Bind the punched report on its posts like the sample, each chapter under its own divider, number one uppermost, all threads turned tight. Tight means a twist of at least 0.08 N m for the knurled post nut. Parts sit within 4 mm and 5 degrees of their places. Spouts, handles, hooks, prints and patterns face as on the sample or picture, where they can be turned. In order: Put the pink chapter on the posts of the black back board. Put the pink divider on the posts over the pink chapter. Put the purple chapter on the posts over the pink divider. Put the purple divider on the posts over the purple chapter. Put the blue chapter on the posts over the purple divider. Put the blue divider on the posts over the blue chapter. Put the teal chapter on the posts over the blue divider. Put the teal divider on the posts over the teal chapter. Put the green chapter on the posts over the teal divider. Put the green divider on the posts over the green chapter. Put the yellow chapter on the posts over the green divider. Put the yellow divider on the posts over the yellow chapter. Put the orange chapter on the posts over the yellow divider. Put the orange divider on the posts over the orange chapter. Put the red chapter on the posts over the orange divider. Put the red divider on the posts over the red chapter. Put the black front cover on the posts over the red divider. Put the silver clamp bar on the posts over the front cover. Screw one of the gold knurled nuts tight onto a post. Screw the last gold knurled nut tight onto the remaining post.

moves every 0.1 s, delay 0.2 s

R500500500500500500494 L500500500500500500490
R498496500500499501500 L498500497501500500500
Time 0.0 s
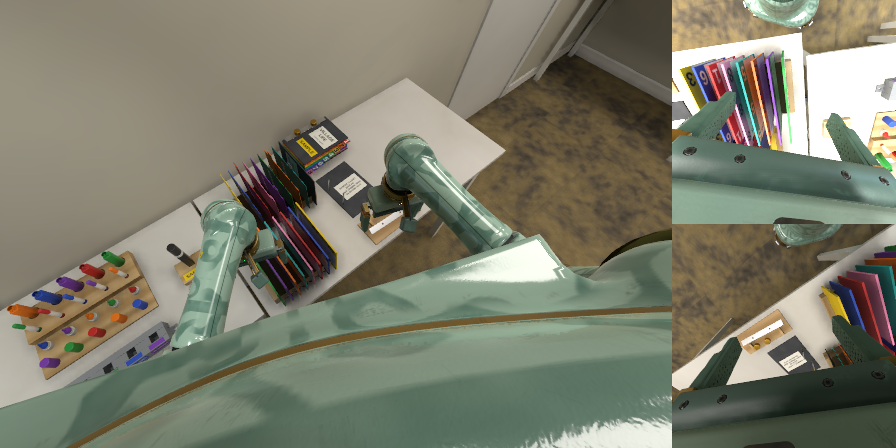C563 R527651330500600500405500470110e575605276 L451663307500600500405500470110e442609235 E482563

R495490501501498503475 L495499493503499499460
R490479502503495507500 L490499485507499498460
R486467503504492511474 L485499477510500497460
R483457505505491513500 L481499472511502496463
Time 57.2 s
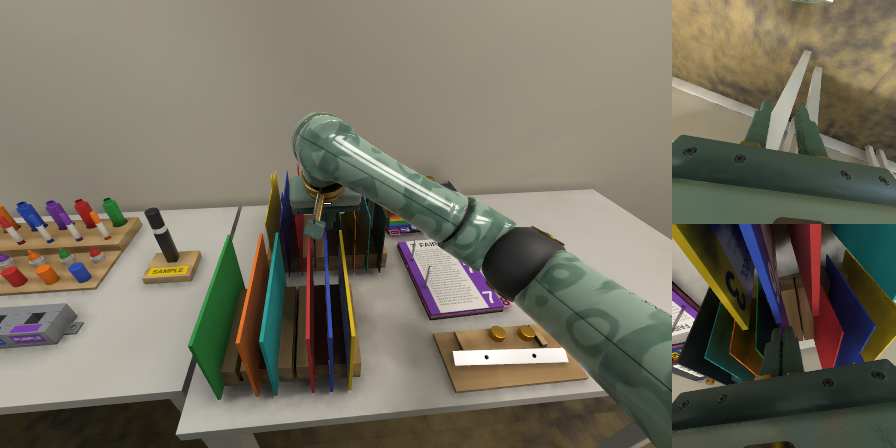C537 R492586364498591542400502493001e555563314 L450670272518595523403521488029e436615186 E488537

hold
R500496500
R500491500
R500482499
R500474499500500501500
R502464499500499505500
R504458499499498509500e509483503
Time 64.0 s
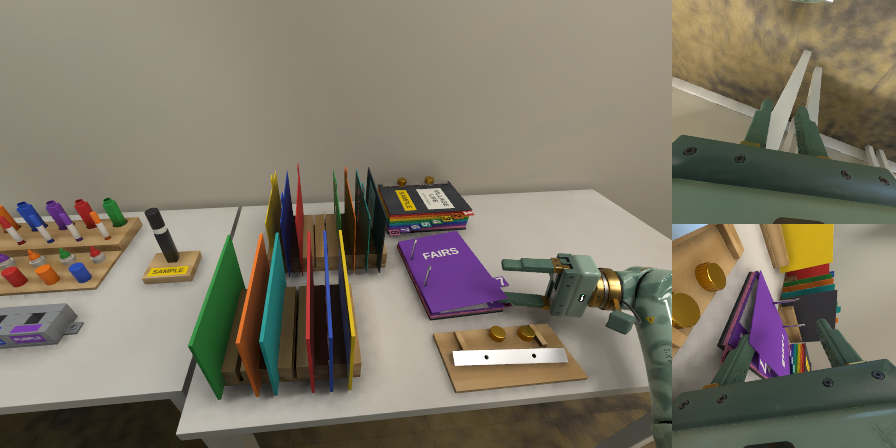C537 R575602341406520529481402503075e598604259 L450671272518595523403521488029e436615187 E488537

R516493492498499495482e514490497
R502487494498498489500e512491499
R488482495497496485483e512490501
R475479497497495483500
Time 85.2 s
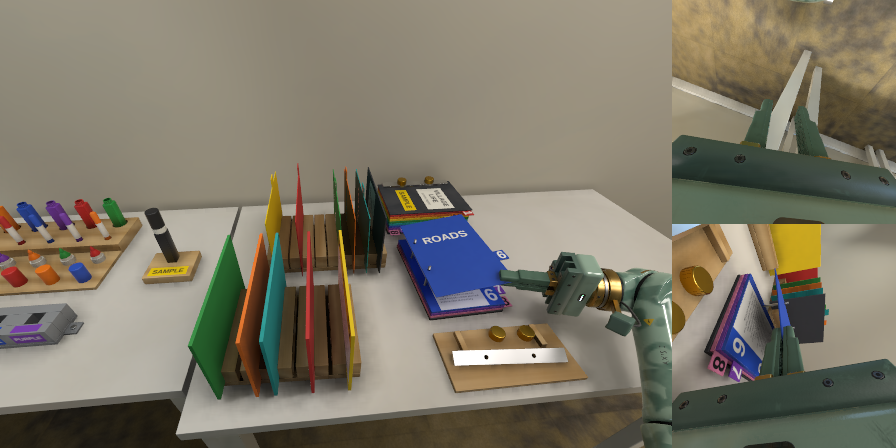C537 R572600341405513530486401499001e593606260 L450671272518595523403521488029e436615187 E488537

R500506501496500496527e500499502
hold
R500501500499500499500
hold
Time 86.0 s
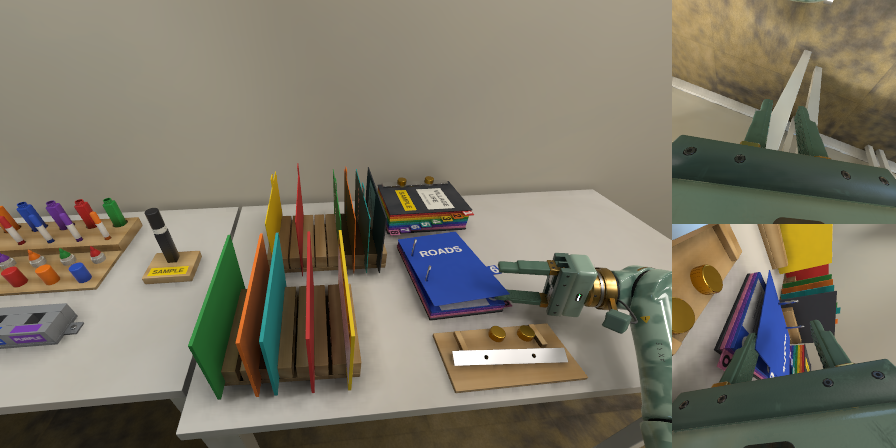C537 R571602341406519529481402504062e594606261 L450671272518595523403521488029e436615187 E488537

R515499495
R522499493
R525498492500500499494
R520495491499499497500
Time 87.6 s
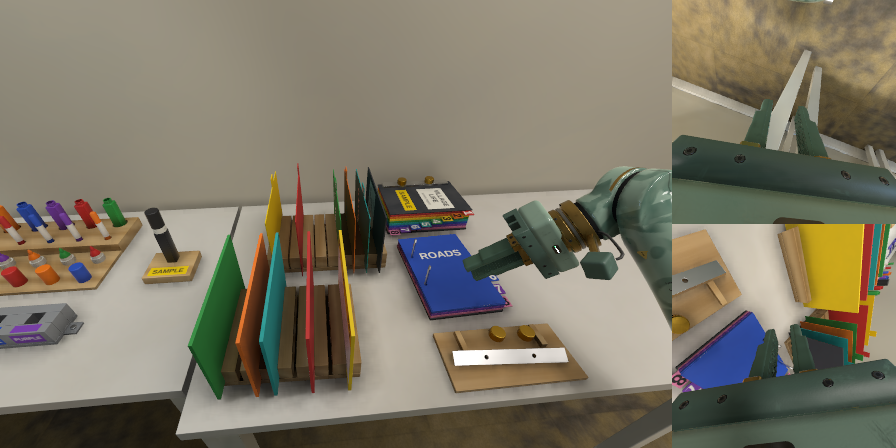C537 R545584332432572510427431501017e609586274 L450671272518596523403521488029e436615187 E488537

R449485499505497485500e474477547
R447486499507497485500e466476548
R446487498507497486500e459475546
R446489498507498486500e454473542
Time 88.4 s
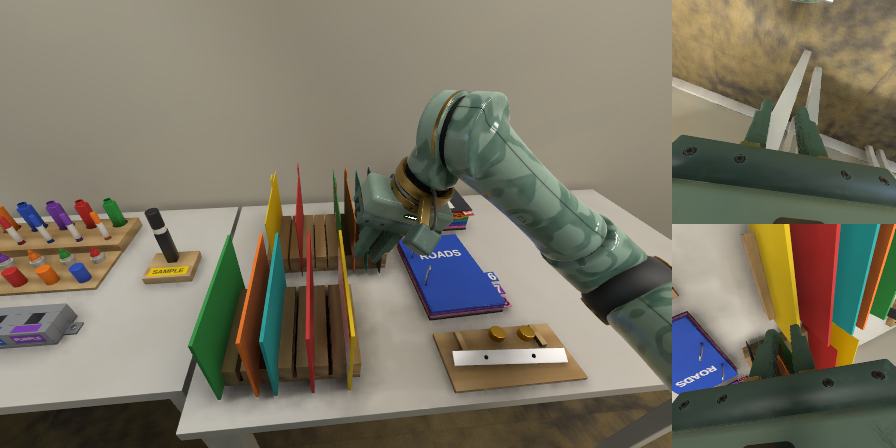C537 R502574330468592521405470488017e579564309 L450671272518596523403521488029e436615187 E488537

R447499494511504486500e439461515
R451501492511504487500e443459508
R458502492509504489500e449462502
R471502494507504493500e462472498
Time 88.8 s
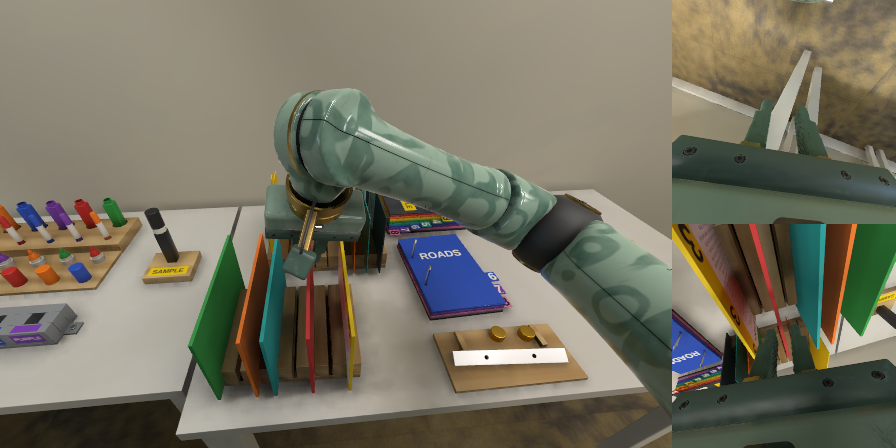C537 R481574328488593535401491491017e555549316 L450671272518596523403521488029e437615187 E488537

R483502496504503496500e478482498
R492500498502501498500
hold
R499499500
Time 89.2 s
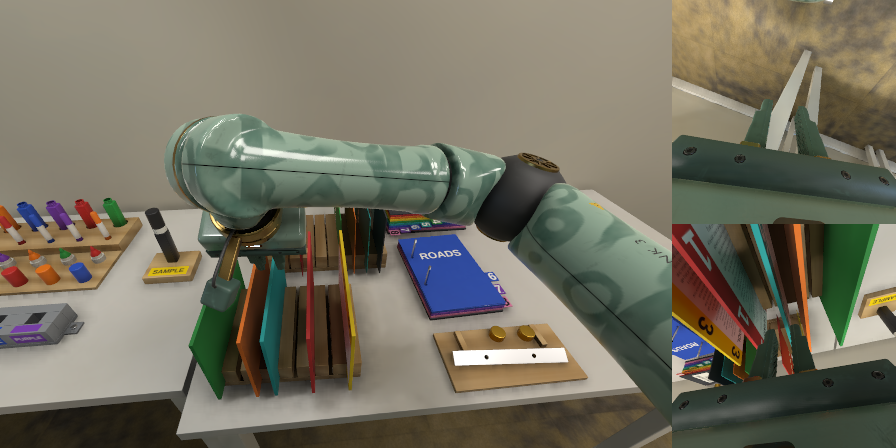C537 R473575326498591542400500495017e544540316 L450670272518596523403521488029e436615186 E488537

hold
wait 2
R500505502
R500510504
R500514506
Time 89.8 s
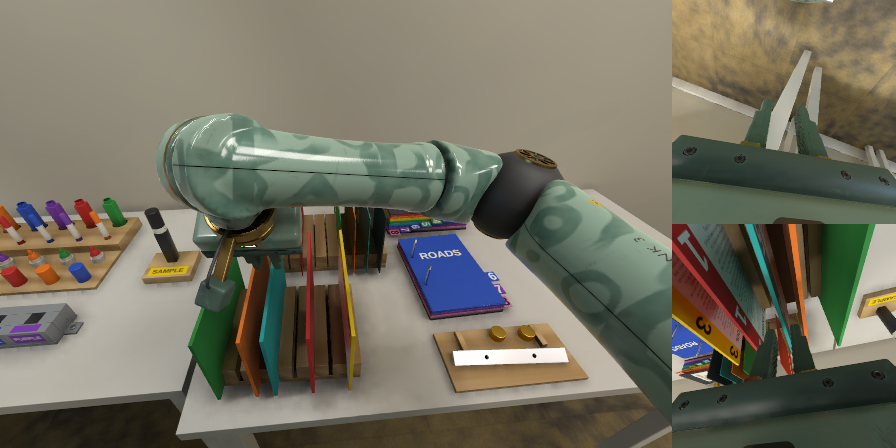C537 R472575326497591542400500494017e544540316 L450670272518595523403521488029e436615186 E488537

R500515507500499500500
R500516507
R500514506
R500510505
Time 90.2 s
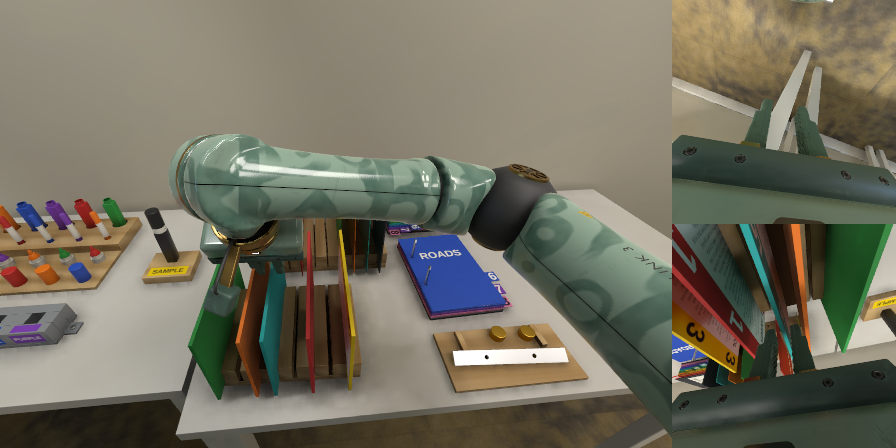C537 R472581329497591542400500494017e544547316 L450670272518595523403521488029e436615186 E488537

R500507503
hold
hold
hold
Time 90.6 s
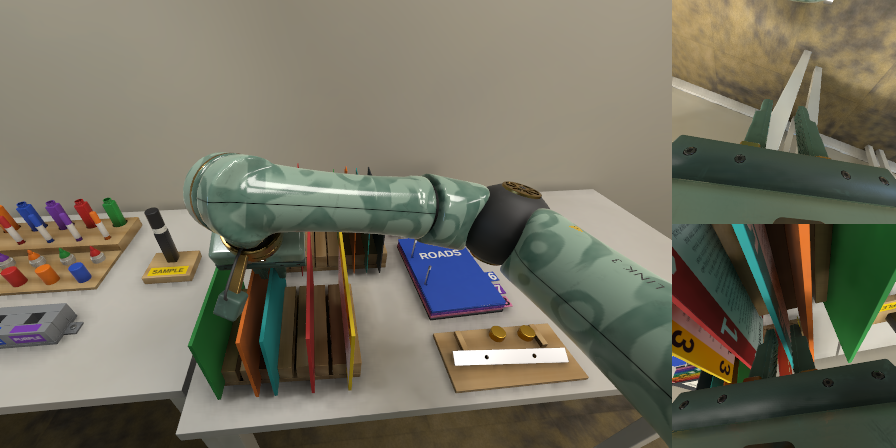C537 R472586331497591542400500493017e545550315 L450670272518595523403521488029e436615186 E488537

R500500500500500500483
hold
hold
hold
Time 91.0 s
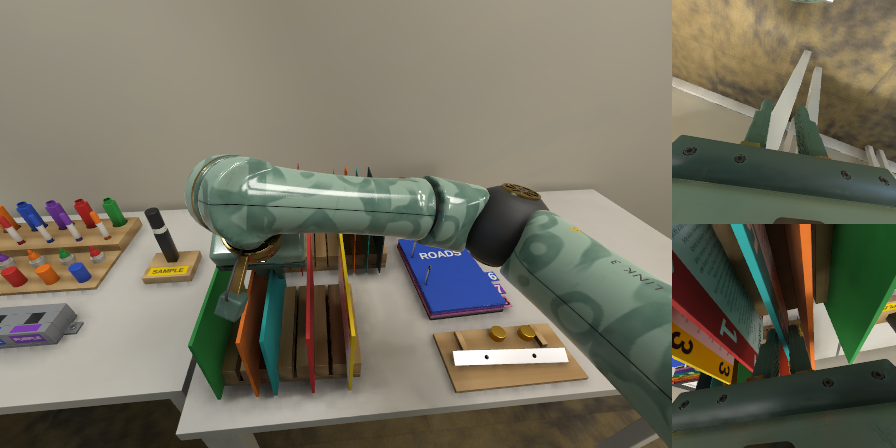C537 R472586331497591542400500493004e545550315 L450670272518595523403521488029e436615186 E488537

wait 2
R500496499
R500491499e499496500
R500481500e498490500
R501473500500500501500
R503463502500498505500
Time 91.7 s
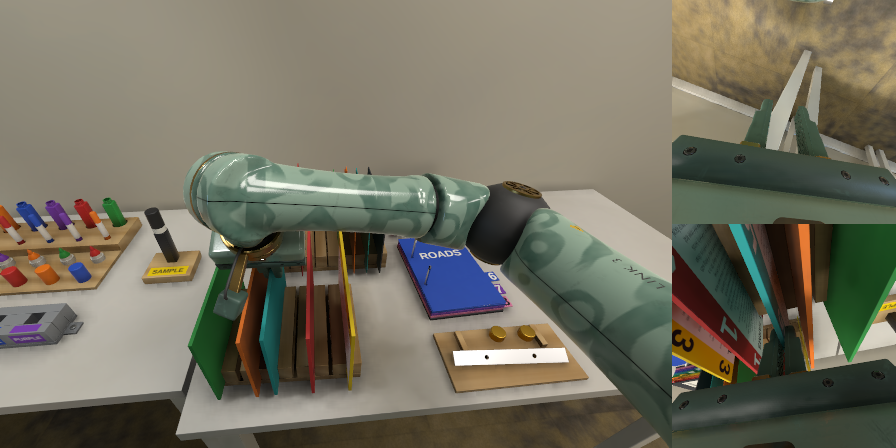C537 R472584331497591542400500493005e544548315 L450671272518595523403521488029e436615186 E488537

R507457504500496509500
R513453507499495513500e527492503
R520453510498494515500e534501502
R526457513497493517500e538509500
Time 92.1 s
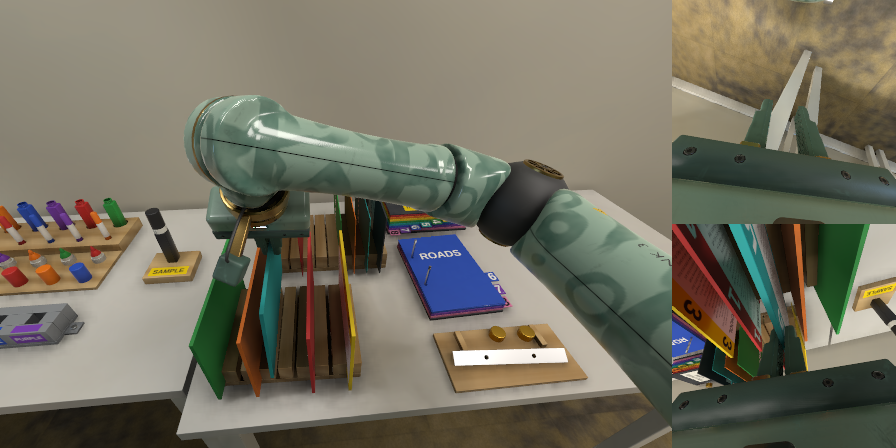C537 R474568332488590541401491490005e551541317 L450671272518595523403521488029e436615187 E488537

R530461515497493517500
R535467517496493518500
R538473518496494518500
R541480518496495518500e537526490
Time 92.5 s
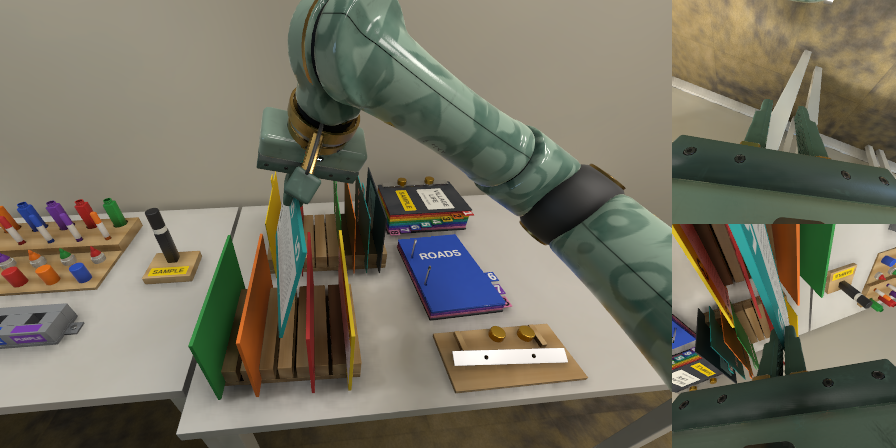C537 R485551338462586535408467481005e568546316 L450671272518595523403521488029e436615187 E488537

R543486518496495517500e533529488
R545494519495495517500e532531485
R546500519494496518500e530530482
R546506518495497518500e526532479
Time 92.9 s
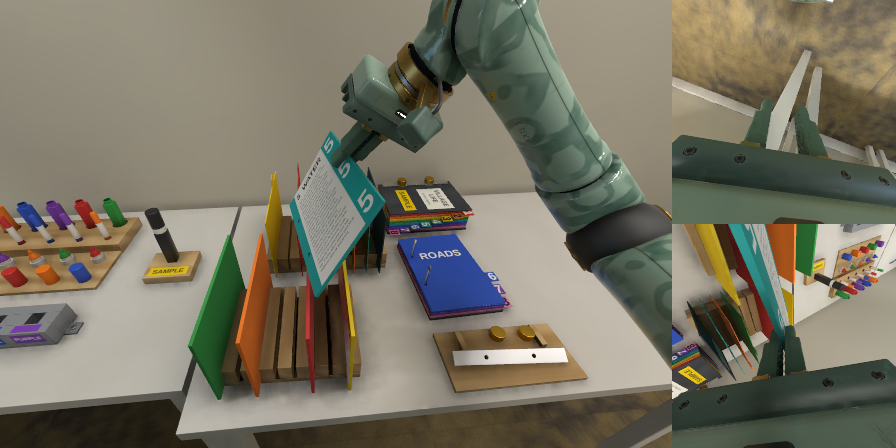C537 R503543345438575526421443476005e582557310 L450670272518595523403521488029e436615186 E488537

R545511518495498518500e522532478
R544516518495499518500e518531478
R544520518494500518500e515529479
R543523517494501518500e511528479
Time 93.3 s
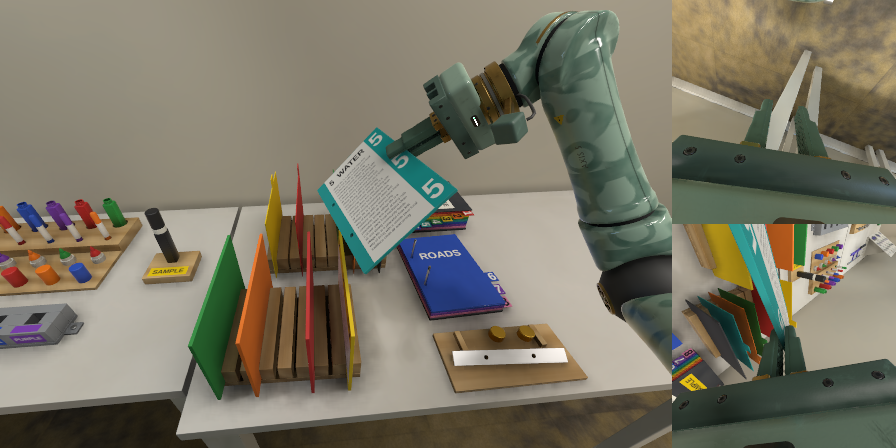C537 R522546353420557518440423478005e592570302 L450671272518595523403521488029e436615187 E488537

R541526515495502517500e507526480
R540528515495504517500e504524480
R539531515495505517500e501522482
R537533515495507516500e499521484
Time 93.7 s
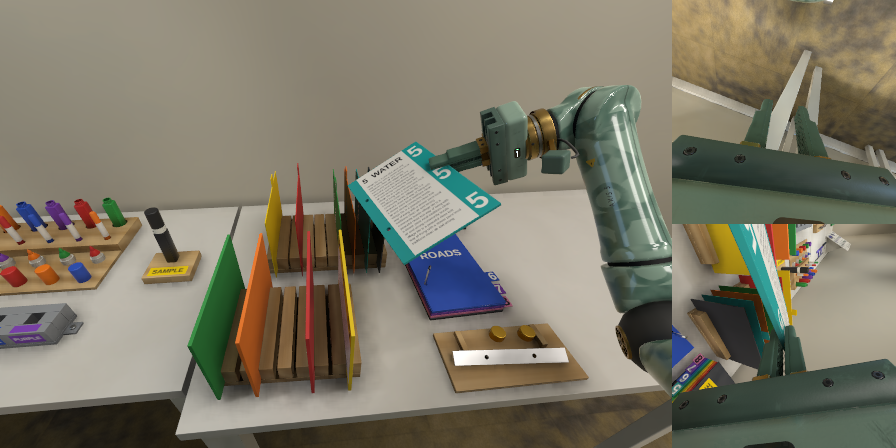C537 R540556360408536516462409485005e595581293 L450670272518595523403521488029e436615186 E488537

R536536514494508515500e497520486
R535537513495508514500
R533539512496508512500
R531541510497506508500
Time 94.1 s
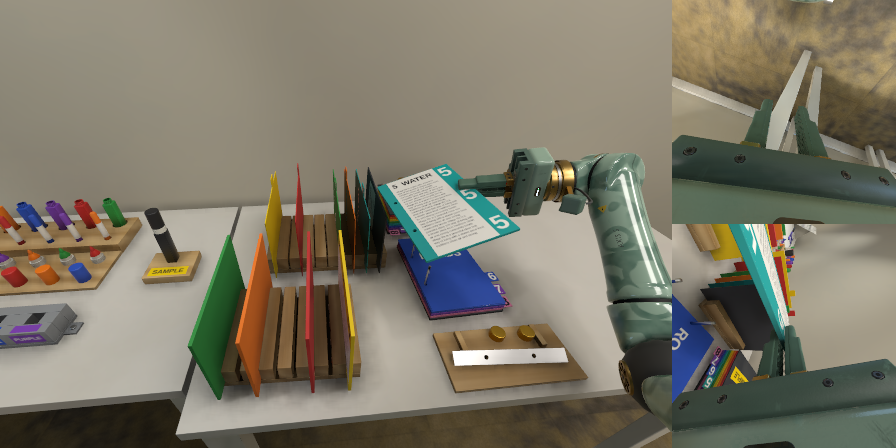C537 R556570366404515524483402495005e595589287 L450670272518595523403521488029e436615186 E488537

R528542508497503504500
R523538505499501502500
R517532503
R510521501
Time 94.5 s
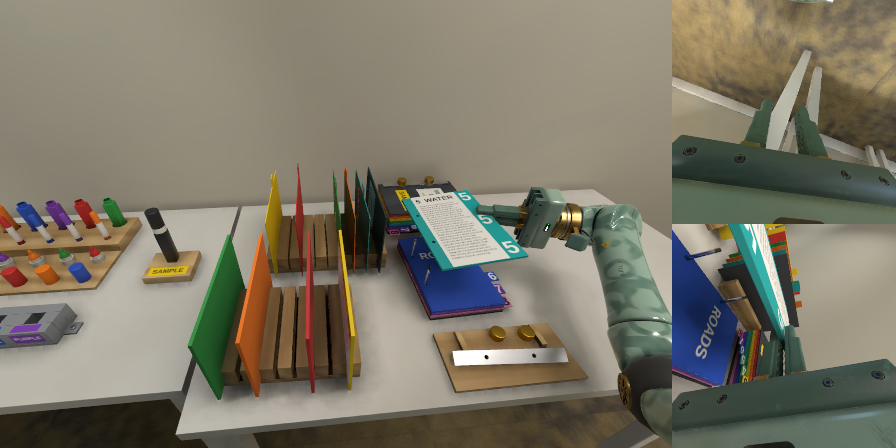C537 R570587370405506530493400499005e595589287 L450670272518595523403521488029e436615186 E488537

R505511501
R502504500
hold
hold
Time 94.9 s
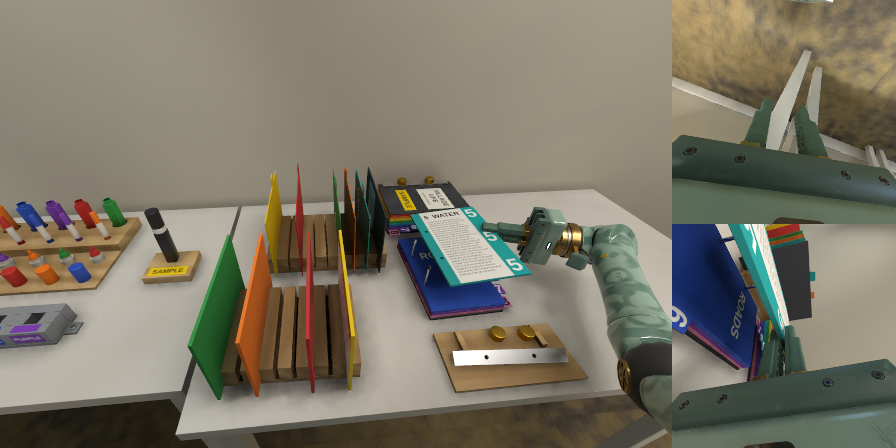C537 R574595370405506530493400499005e595587289 L450670272518595523403521488029e436615186 E488537

hold
R495500499
R491500499
R489501499
R489501498
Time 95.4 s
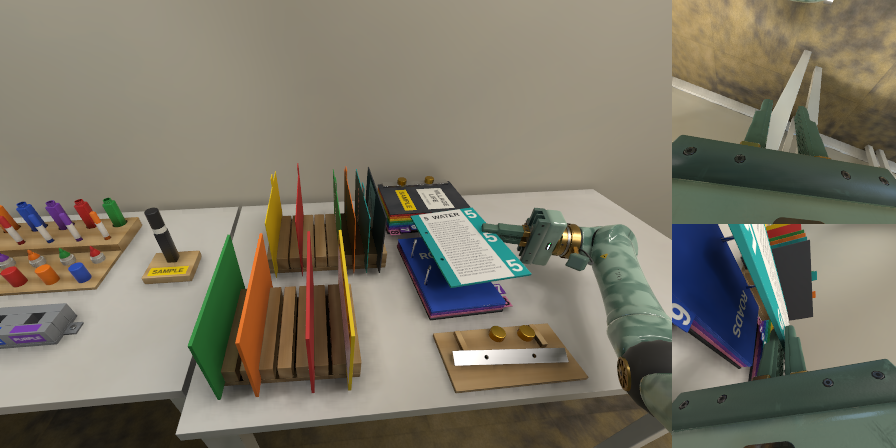C537 R573596370405506530493400499005e594588288 L450670272518596523403521488029e436615186 E488537

R491502498
R495503499
R498504500
R499504500
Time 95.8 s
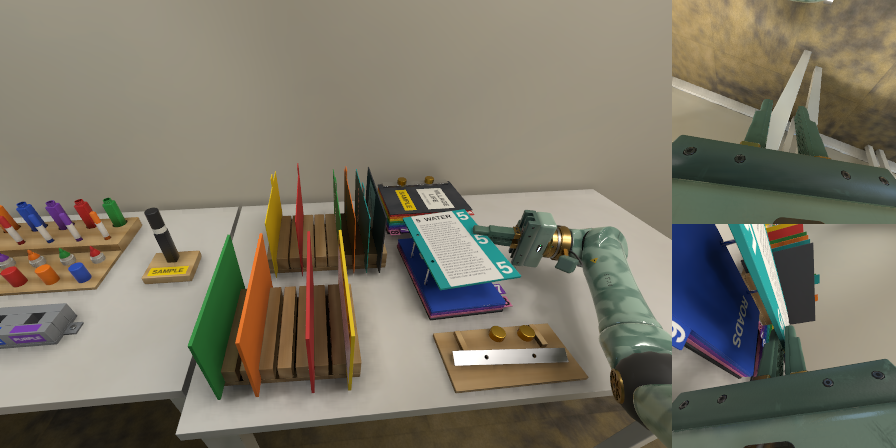C537 R569597370405506530493400499005e593590287 L450670272518595523403521488029e436615186 E488537

R500504499
R500505499
R500506499
R500506500
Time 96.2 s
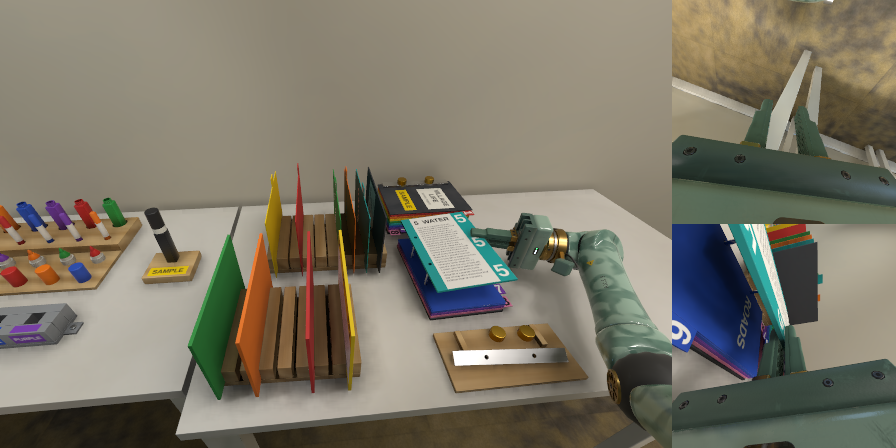C537 R569599370405506530493400499005e593591287 L450670272518595523403521488029e436615186 E488537

R500504500
hold
R500499499499500500500
hold
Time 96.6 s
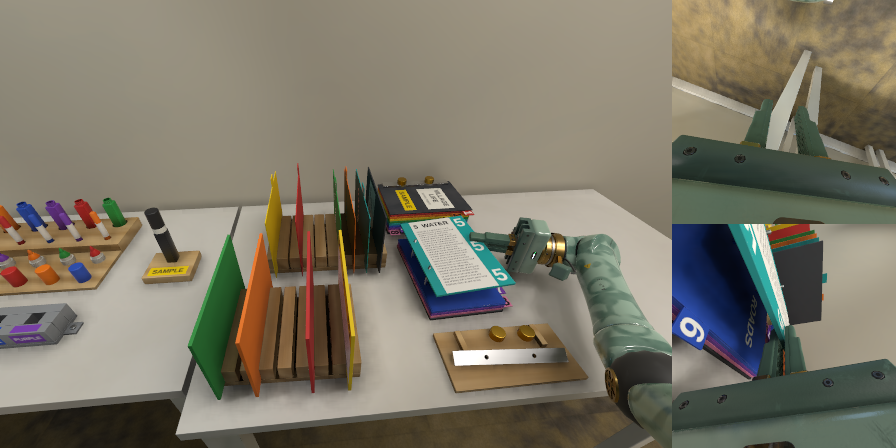C537 R569601370405506530493400499005e592590287 L450670272518595523403521488029e436615186 E488537

hold
R500502500500500500500
R499506500500500499500
R499511500500500497500
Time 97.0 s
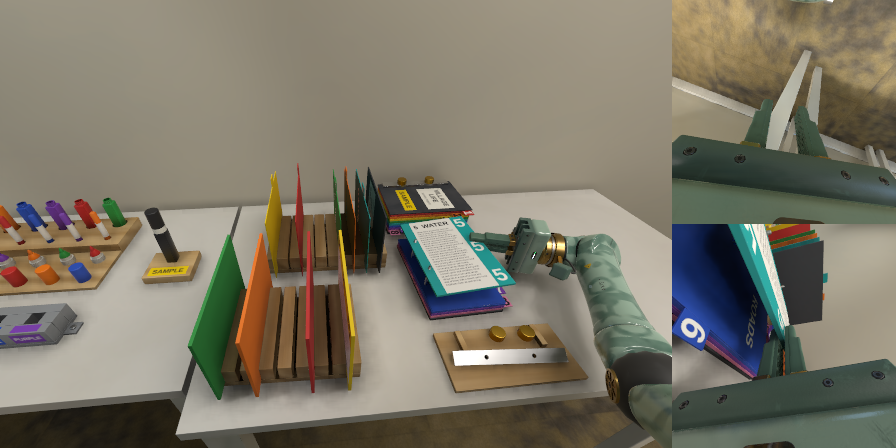C537 R569601370405507530493400500005e592590287 L450670272518595523403521488029e436615186 E488537

R500513499501500495510
R500511499501500496509
R500507499500500497509
hold
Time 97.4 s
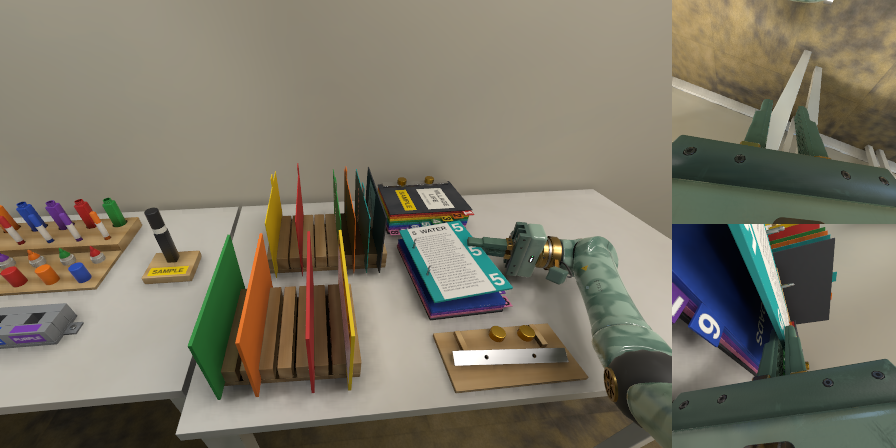C537 R569606370405511530488401499014e592591287 L450670272518595523403521488029e436615186 E488537

R502500499
R507500497
R514499495
R519497494500500498500
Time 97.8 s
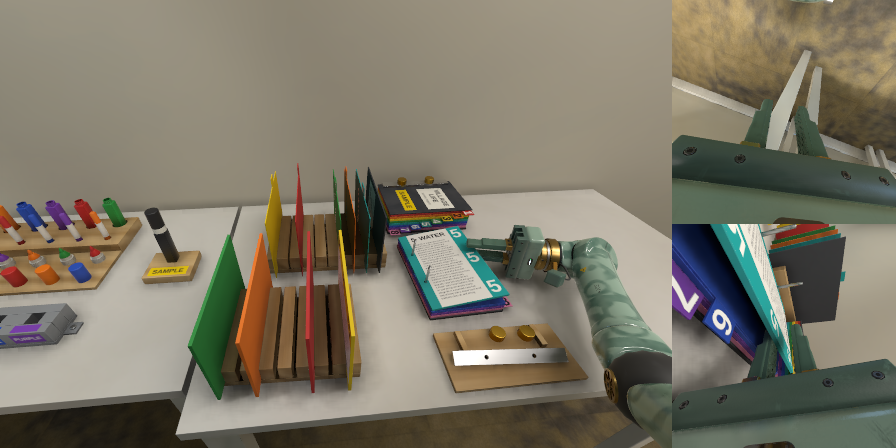C537 R569607370406513530486401499018e593590287 L450670272518595523403521488029e436615186 E488537

R520495493500500496500
R512492494500499491500
R502488495500499486500e508503490
R492484496500499482500e506506488
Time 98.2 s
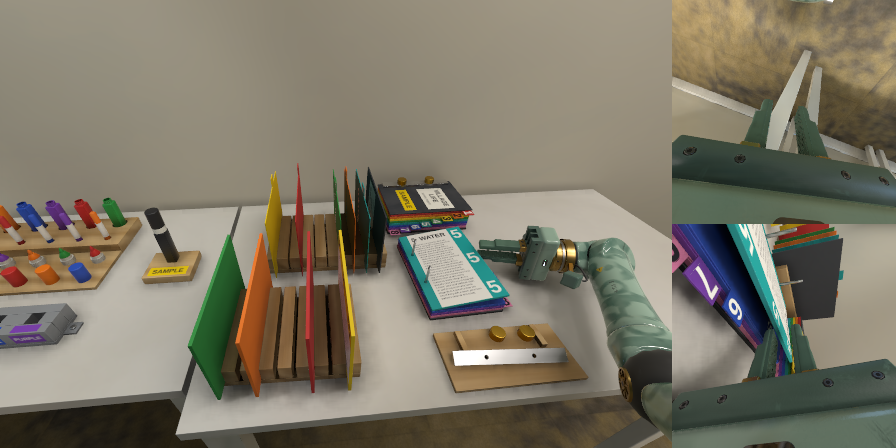C537 R576606367406517530483402499018e597588285 L450670272518595523403521488029e436615186 E488537

R486481495500500481500
R481480494501499480500
R479480493501499480497
R478480492502499480500
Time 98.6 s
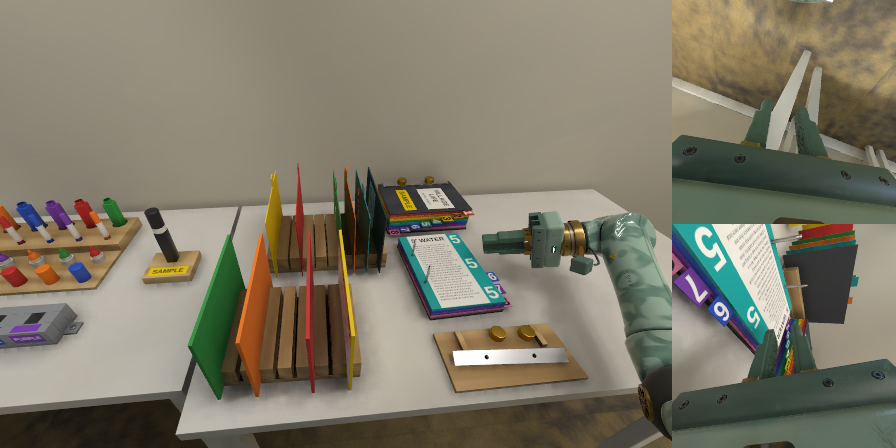C537 R573599365413540529458409499018e600590281 L450670272518596523403521488029e436615186 E488537

R476480491502499481500
R474480490502498481500e505489505
R473480490503498480500e503487509
R471480490503498480500e502484513
